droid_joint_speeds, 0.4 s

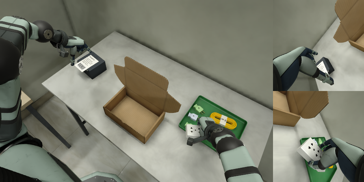R joints 138 42 28 105 22 -8 -59, 546 -231 98, 1 0 -100, 86 51 1, 30, tips 13 10 105, 13 66 106, 5 38 53, -9 36 47. L joints 160 -16 -53 117 -52 -17 -6, 457 326 252, 0 0 -100, -100 0 0, 61, tips 13 11 103, 13 -89 104, 5 -37 62, -8 -34 55. Torso joints 662. Base. Camera 174 -203 769, 45 36 -81, 62 -78 -1

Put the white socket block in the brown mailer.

[0.15, -0.12, 0.20, 0.43, -0.04, -0.06, -0.12, 0.83, 0.001, 0.008, -0.003, -0.001, -0.007, -0.002, 0.000, 0.000, 0.000, 0.000, 0.000, 0.000, 0.00, 0.00, 0.00, -0.01, 0.00, 0.00, 0.00, 0.25, 0.000, 0.000, 0.000, 0.000, 0.000, 0.000, 0.000, 0.000, 0.000, 0.000, 0.000, 0.000, -0.001, 0.000, 0.000, 0.000]
